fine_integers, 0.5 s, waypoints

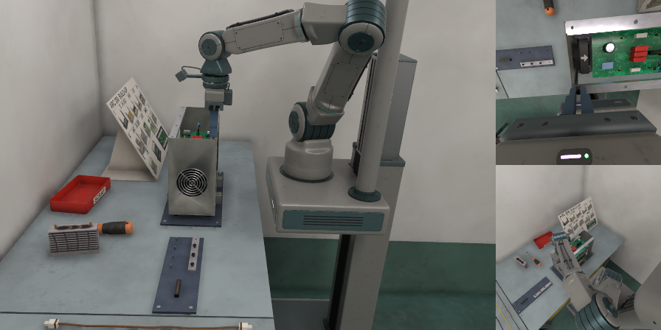R 343 109 267, 0 0 -100, 0 -100 0, 8. Base. Camera 320 1250 639, -6 -92 -38, -100 4 6
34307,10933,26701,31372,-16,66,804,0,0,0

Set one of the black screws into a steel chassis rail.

34318,10991,26393,31385,-9,58,533,10,-1,-1
